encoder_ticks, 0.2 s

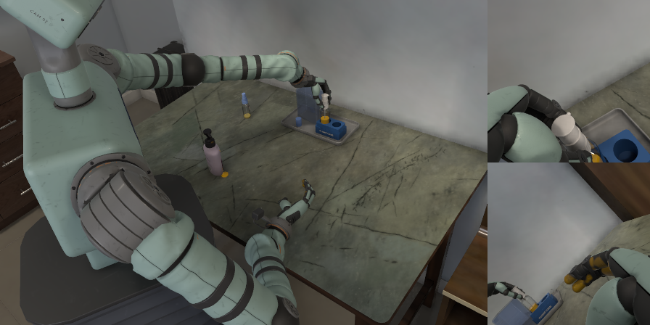R joints 31 27 -80 87 80 53 24, 412 45 113, 28 96 5, 96 -28 1, 43, tips -22 21 90, 18 76 105, 4 77 105. L joints 54 39 -45 45 64 -46 63, 680 334 110, 14 -33 -93, -88 -48 3, 15, tips 13 -26 104, 18 -54 105, 4 -53 105. Torso joints 303. Base. Camera 88 -700 887, 21 74 -64, 92 -38 -14
2406,2355,1140,3037,2958,2647,2326,43,-22,21,90,18,76,105,4,77,105,2668,2495,1541,2555,2771,1528,2767,15,13,-26,104,18,-54,105,4,-53,105,303,0,0,2048

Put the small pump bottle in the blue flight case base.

2406,2355,1140,3037,2958,2647,2326,42,-22,21,90,18,76,105,4,77,105,2670,2479,1540,2522,2770,1549,2745,0,15,-39,100,17,-46,102,4,-48,103,303,0,0,2048
